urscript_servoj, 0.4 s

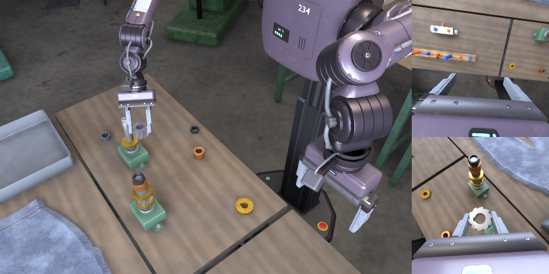R joints 103 58 -124 101 -33 10 -100, 556 -203 213, 32 45 -84, 82 -58 0, 48. L joints -20 140 15 92 -73 46 116, 475 410 446, 0 0 -100, 0 -100 0, 110. Torso joints 859. Base. Camera 847 573 993, -40 -57 -72, -79 61 -4
servoj([1.7996, 1.0190, -2.1716, 1.7580, -0.5782, 0.1689, -1.7535]) # right
rq_move(144) # right
servoj([-0.3492, 2.4515, 0.2591, 1.6093, -1.2687, 0.8006, 2.0191]) # left
rq_move(0) # left
set_torso([0.859])
set_base([0.000, 0.000, 0.0000])

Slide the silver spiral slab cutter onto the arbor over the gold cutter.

servoj([1.8468, 1.0209, -2.1937, 1.5402, -0.7014, 0.5179, -2.1581]) # right
rq_move(171) # right
servoj([-0.3482, 2.4515, 0.2586, 1.6095, -1.2690, 0.8004, 2.0187]) # left
set_base([0.000, 0.000, 0.0003])
